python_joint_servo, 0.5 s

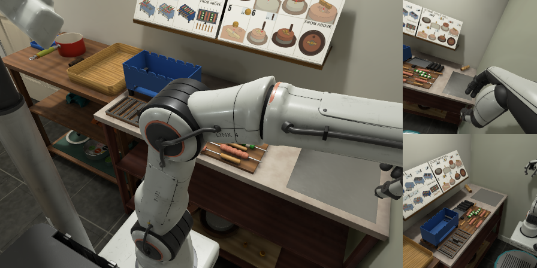R joints 88 3 79 0 126 -108, 242 -393 1275, 12 28 -95, 98 -19 7, 42, tips 22 36 176, 33 99 178, 9 100 177, -14 57 93, -30 55 84. Torso joints 470. Base. Camera -224 -236 1678, 67 33 -66, 47 -88 3
arm.servo_j([1.532, 0.053, 1.374, 0.006, 2.191, -1.890])
arm.gripper.move(0.042)
arm.move_thumb(0.022, 0.036, 0.176)
arm.move_index(0.033, 0.099, 0.178)
arm.move_middle(0.009, 0.100, 0.177)
arm.move_ring(-0.014, 0.057, 0.093)
arm.move_little(-0.030, 0.055, 0.084)
torso.move(0.470)
base.move(0.000, 0.000, 0.000)

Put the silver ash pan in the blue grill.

arm.servo_j([1.322, -0.178, 1.708, 0.365, 1.709, -1.674])
arm.gripper.move(0.044)
arm.move_thumb(0.022, 0.034, 0.176)
arm.move_middle(0.009, 0.099, 0.177)
arm.move_ring(-0.014, 0.057, 0.094)
